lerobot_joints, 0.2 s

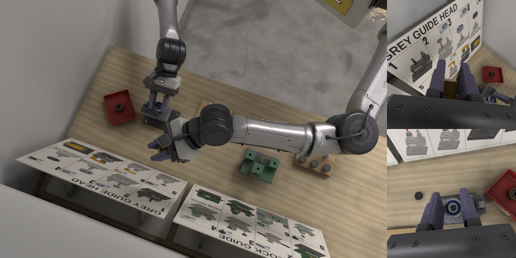R joints 44 35 -54 100 -148 55 30, 621 -135 123, 69 33 -64, 43 -90 0, 29. L joints 80 19 -71 73 -126 49 27, 750 25 321, 72 -42 -56, -51 -86 0, 22. Torso joints 486. Camera 859 267 1237, -22 -23 -95, -71 71 0
{"right_j1.pos": 43.8, "right_j2.pos": 34.6, "right_j3.pos": -54.2, "right_j4.pos": 100.4, "right_j5.pos": -148.5, "right_j6.pos": 55.3, "right_j7.pos": 30.0, "right_grip.pos": 31, "left_j1.pos": 80.0, "left_j2.pos": 18.9, "left_j3.pos": -71.5, "left_j4.pos": 72.7, "left_j5.pos": -126.3, "left_j6.pos": 49.2, "left_j7.pos": 27.1, "left_grip.pos": 23, "t1.pos": 485.7}

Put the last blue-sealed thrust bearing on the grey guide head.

{"right_j1.pos": 43.2, "right_j2.pos": 34.4, "right_j3.pos": -54.4, "right_j4.pos": 99.6, "right_j5.pos": -149.1, "right_j6.pos": 54.3, "right_j7.pos": 29.9, "right_grip.pos": 1, "left_j1.pos": 80.0, "left_j2.pos": 18.9, "left_j3.pos": -71.5, "left_j4.pos": 72.7, "left_j5.pos": -126.3, "left_j6.pos": 49.2, "left_j7.pos": 27.0, "left_grip.pos": 0, "t1.pos": 485.7}
